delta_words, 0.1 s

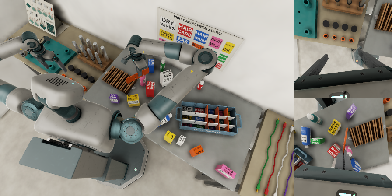R -76 858 583, 0 100 0, -50 -1 86, 3. L -655 887 657, 0 100 0, 97 0 -24, 128. Base. Camera 1890, -3 90 43, 100 3 0

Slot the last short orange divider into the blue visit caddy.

R right 57 down 9 near 37 tipnear 1 cw 20 close 3 L right 0 tipaway 0 B500500500
